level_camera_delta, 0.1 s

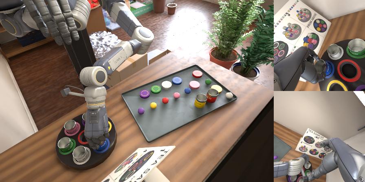R -174 155 363, 0 100 0, 49 0 -87, 96, tips 15 -12 123, 21 106 124, 4 106 125, -13 107 122, -28 104 102. L -184 548 281, 0 100 -3, 1 3 100, 25, tips 15 -18 124, 15 -73 125, 6 -45 63, -10 -43 56, -22 -41 51. Base. Camera 624, -5 73 69, 100 8 0

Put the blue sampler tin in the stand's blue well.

R500500500500500500500 L500505500500500500485t501480496i502518495m500500500r500501501l501500501 B500500500
